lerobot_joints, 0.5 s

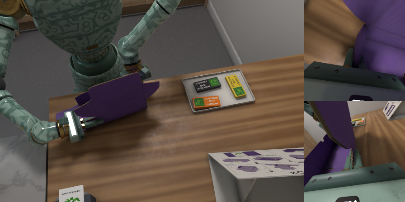R joints 65 38 -59 77 -64 68 -104, 585 -85 44, 1 97 -25, 100 -2 -1, 3. L joints 130 18 -136 119 -139 62 -82, 535 108 24, 50 0 -87, 1 -100 1, 11. Torso joints 192. Base. Camera 1046 -54 876, -47 19 -86, 40 92 -2
{"right_j1.pos": 65.1, "right_j2.pos": 38.0, "right_j3.pos": -59.1, "right_j4.pos": 77.0, "right_j5.pos": -63.9, "right_j6.pos": 67.8, "right_j7.pos": -103.7, "right_grip.pos": 2, "left_j1.pos": 130.5, "left_j2.pos": 18.4, "left_j3.pos": -135.5, "left_j4.pos": 119.4, "left_j5.pos": -138.9, "left_j6.pos": 62.3, "left_j7.pos": -82.1, "left_grip.pos": 10, "t1.pos": 192.1, "forward.pos": 0.0, "left.pos": 0.0, "turn_left.pos": 0.0}

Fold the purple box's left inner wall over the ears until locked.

{"right_j1.pos": 65.2, "right_j2.pos": 37.9, "right_j3.pos": -59.2, "right_j4.pos": 76.6, "right_j5.pos": -63.9, "right_j6.pos": 68.4, "right_j7.pos": -104.3, "right_grip.pos": 0, "left_j1.pos": 130.2, "left_j2.pos": 17.9, "left_j3.pos": -135.8, "left_j4.pos": 119.5, "left_j5.pos": -141.2, "left_j6.pos": 63.3, "left_j7.pos": -80.6, "left_grip.pos": 19, "t1.pos": 192.2, "forward.pos": 0.1, "left.pos": 0.1, "turn_left.pos": 0.0}
